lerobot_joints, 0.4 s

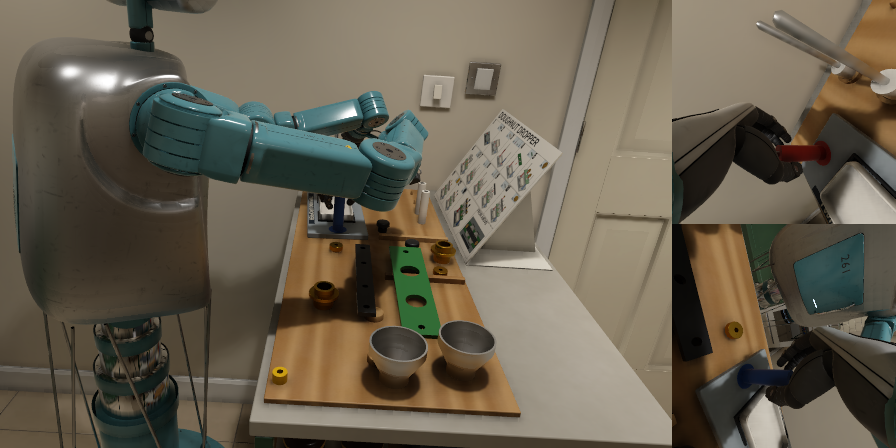R joints 82 17 -76 68 118 -91 -129, 471 -11 95, 9 47 -88, -98 18 -1, 34, tips 15 22 124, 21 71 125, 4 72 125. L joints 71 -11 -17 42 -36 -115 54, 593 213 96, -39 24 -89, -50 -86 -1, 34, tips 15 -22 124, 21 -71 126, 4 -71 125. Torso joints 299. Base. Camera -124 -943 532, 49 77 -41, 86 -51 7
{"right_j1.pos": 82.4, "right_j2.pos": 16.6, "right_j3.pos": -75.9, "right_j4.pos": 67.9, "right_j5.pos": 118.0, "right_j6.pos": -91.0, "right_j7.pos": -129.0, "right_grip.pos": 36, "right_thumb_x.pos": 15.1, "right_thumb_y.pos": 22.3, "right_thumb_z.pos": 124.1, "right_index_x.pos": 21.1, "right_index_y.pos": 71.4, "right_index_z.pos": 125.2, "right_middle_x.pos": 3.9, "right_middle_y.pos": 71.7, "right_middle_z.pos": 124.9, "left_j1.pos": 71.1, "left_j2.pos": -11.1, "left_j3.pos": -17.1, "left_j4.pos": 41.6, "left_j5.pos": -36.2, "left_j6.pos": -115.2, "left_j7.pos": 54.1, "left_grip.pos": 36, "left_thumb_x.pos": 15.4, "left_thumb_y.pos": -22.2, "left_thumb_z.pos": 124.3, "left_index_x.pos": 21.3, "left_index_y.pos": -71.4, "left_index_z.pos": 125.7, "left_middle_x.pos": 3.7, "left_middle_y.pos": -71.4, "left_middle_z.pos": 125.4, "t1.pos": 299.3, "forward.pos": 0.0, "left.pos": 0.0, "turn_left.pos": 0.0}

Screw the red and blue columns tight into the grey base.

{"right_j1.pos": 82.4, "right_j2.pos": 16.6, "right_j3.pos": -75.9, "right_j4.pos": 67.9, "right_j5.pos": 118.0, "right_j6.pos": -91.1, "right_j7.pos": -129.0, "right_grip.pos": 24, "right_thumb_x.pos": 15.2, "right_thumb_y.pos": 28.7, "right_thumb_z.pos": 124.1, "right_index_x.pos": 21.1, "right_index_y.pos": 63.7, "right_index_z.pos": 125.3, "right_middle_x.pos": 3.9, "right_middle_y.pos": 65.0, "right_middle_z.pos": 124.9, "left_j1.pos": 71.0, "left_j2.pos": -11.0, "left_j3.pos": -17.1, "left_j4.pos": 41.7, "left_j5.pos": -36.2, "left_j6.pos": -115.1, "left_j7.pos": 54.0, "left_grip.pos": 21, "left_thumb_x.pos": 15.5, "left_thumb_y.pos": -29.3, "left_thumb_z.pos": 124.3, "left_index_x.pos": 21.3, "left_index_y.pos": -60.4, "left_index_z.pos": 125.8, "left_middle_x.pos": 3.7, "left_middle_y.pos": -62.0, "left_middle_z.pos": 125.5, "t1.pos": 299.3, "forward.pos": 0.0, "left.pos": 0.0, "turn_left.pos": 0.0}
